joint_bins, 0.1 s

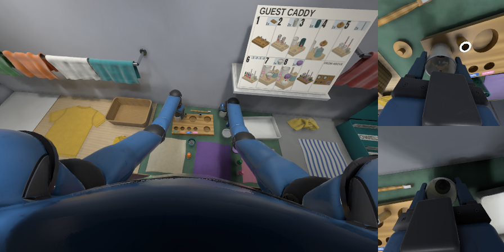R joints 2 33 44 1 -52 -3, 706 -236 69, 42 0 -91, 0 -100 1, 66. L joints -9 35 47 0 -82 -15, 620 127 80, 0 0 -100, -42 -91 0, 66. Torso joints 796. Base. Camera 94 5 903, 47 3 -88, 7 -100 0

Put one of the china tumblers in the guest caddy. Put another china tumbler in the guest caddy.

128 128 128 128 128 128 165 128 128 128 128 128 128 223 128 128 128 128
